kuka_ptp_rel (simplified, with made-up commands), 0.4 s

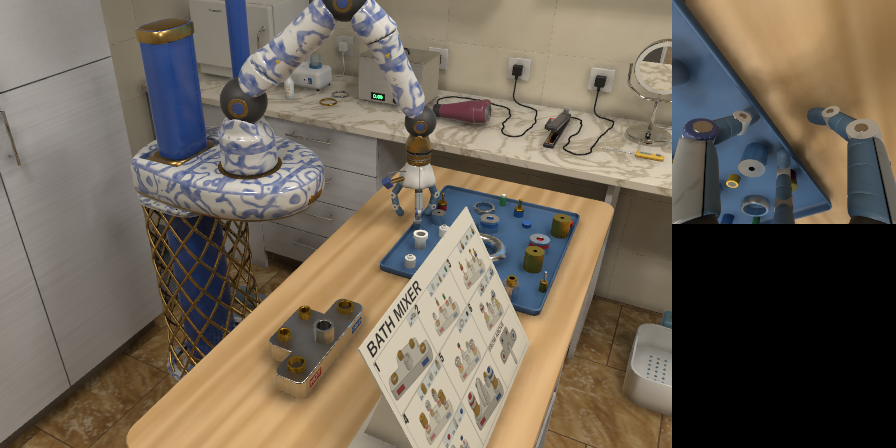R joints -23 40 0 114 0 26 -97, 445 165 22, 0 0 -100, -51 86 0, 61, tips 0 -39 146, 33 19 146, -34 19 147. Torso joints 592. Base. Camera 959 -1096 810, -44 74 -52, 86 50 -2

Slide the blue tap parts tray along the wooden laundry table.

PTP_REL {A1 -1.42, A2 -2.19, A3 0.08, A4 5.34, A5 -0.11, A6 -3.16, A7 1.60}
GRIP(40.3)
SET_thumb({thumb_x 0.0, thumb_y 6.5, thumb_z -1.6})
SET_index({index_x -10.0, index_y -6.6, index_z -2.1})
SET_middle({middle_x 10.0, middle_y -7.0, middle_z -3.3})
